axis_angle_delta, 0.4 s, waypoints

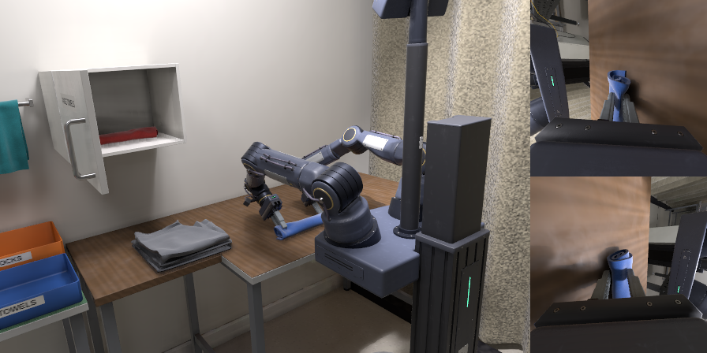R 472 -112 29, -77 -3 -63, -63 -2 77, 30. L 462 111 31, -77 -4 -64, 64 3 -77, 14. Base. Camera -726 942 665, 81 -52 -28, -55 -83 -6

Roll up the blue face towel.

right position: -0.3 0.0 0.3; rotation: -0.28 -0.94 0.21 0.2
left position: 0.0 0.0 0.0; rotation: -0.31 -0.91 -0.29 0.1; gripper: 1.2
base: 0.0 0.0 0.0
